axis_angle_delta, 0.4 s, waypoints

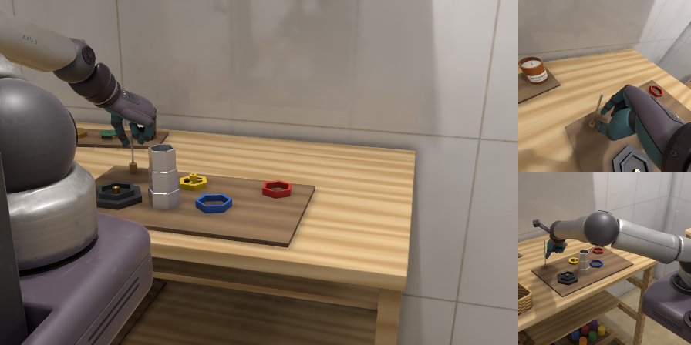R 685 161 88, 32 22 -92, 57 -82 0, 6, tips 15 32 124, 16 62 126, 6 44 74, -10 40 66, -22 39 59. Camera -423 -339 469, 91 20 -35, 21 -98 1

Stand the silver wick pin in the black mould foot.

position: 1.3 0.8 -3.6; gripper: 0.6; thumb: 0.0 0.0 0.0; index: 0.0 0.0 0.0; middle: 0.0 0.0 -0.1; ring: 0.0 0.0 0.0; little: 0.0 0.0 0.0
